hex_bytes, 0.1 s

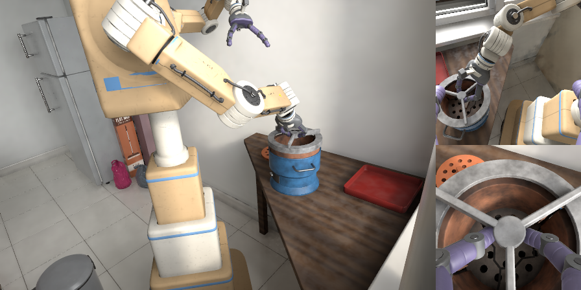R 243 460 988, 31 77 56, 88 0 -48, 24, tips 0 -20 146, 0 21 146. L 98 115 1059, 15 63 -76, -93 -17 -32, 126, tips 0 75 146, 0 -74 147. Base. Camera 682, -5 43 90, 99 11 0

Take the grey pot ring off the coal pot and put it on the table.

81D84072D7D880582AED2800800800800800800800800800800800800000800800800800800800800800800
